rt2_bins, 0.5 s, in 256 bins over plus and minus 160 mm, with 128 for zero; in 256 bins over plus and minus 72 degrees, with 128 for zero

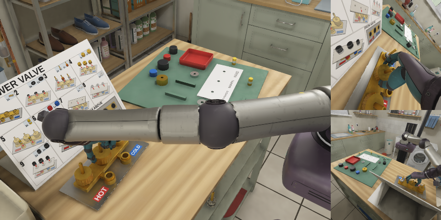R 619 321 921, 0 0 -100, 9 -100 0, 50, tips 14 13 124, 25 78 125, 5 79 126, -10 43 56, -22 42 51. Base. Camera 115 682 1577, 45 -62 -64, -81 -59 0

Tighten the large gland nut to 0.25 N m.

0 128 128 128 128 128 182 80 129 122 128 127 135 128 129 134 128 128 126 134 128 127 133 128 128 128
